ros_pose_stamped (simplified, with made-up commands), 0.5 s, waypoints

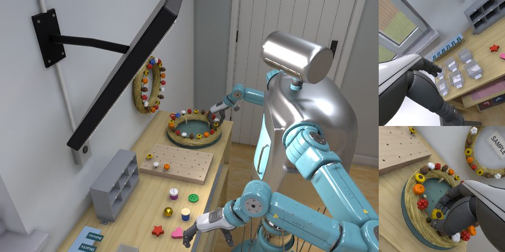R 299 -465 71, 0 0 -100, 99 -11 0, 21, tips 15 29 124, 24 65 125, 7 65 125. L 323 441 273, 0 0 -100, -100 0 0, 96, tips 15 12 123, 21 -106 124, 4 -106 125. Base. Camera 333 990 1026, 6 -83 -56, -100 -7 -1
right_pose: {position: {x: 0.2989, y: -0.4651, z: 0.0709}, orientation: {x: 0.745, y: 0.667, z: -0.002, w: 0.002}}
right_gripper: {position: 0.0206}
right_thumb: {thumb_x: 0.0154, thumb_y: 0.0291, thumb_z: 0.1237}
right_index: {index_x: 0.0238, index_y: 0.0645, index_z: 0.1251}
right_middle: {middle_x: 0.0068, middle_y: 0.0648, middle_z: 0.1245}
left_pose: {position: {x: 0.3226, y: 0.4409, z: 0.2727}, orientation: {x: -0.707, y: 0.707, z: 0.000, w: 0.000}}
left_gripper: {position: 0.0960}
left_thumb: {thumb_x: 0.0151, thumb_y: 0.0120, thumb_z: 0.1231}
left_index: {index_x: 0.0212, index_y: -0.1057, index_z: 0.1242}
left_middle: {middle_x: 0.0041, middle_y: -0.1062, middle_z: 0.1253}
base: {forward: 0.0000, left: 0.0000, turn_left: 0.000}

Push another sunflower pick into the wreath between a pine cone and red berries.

right_pose: {position: {x: 0.2956, y: -0.4650, z: 0.0428}, orientation: {x: 0.744, y: 0.668, z: 0.001, w: 0.003}}
right_gripper: {position: 0.0058}
right_thumb: {thumb_x: 0.0188, thumb_y: 0.0610, thumb_z: 0.1103}
right_index: {index_x: 0.0210, index_y: 0.0476, index_z: 0.1191}
right_middle: {middle_x: 0.0058, middle_y: 0.0489, middle_z: 0.1176}
left_pose: {position: {x: 0.3228, y: 0.4410, z: 0.2724}, orientation: {x: -0.707, y: 0.707, z: 0.000, w: 0.000}}
base: {forward: 0.0000, left: -0.0001, turn_left: 0.000}
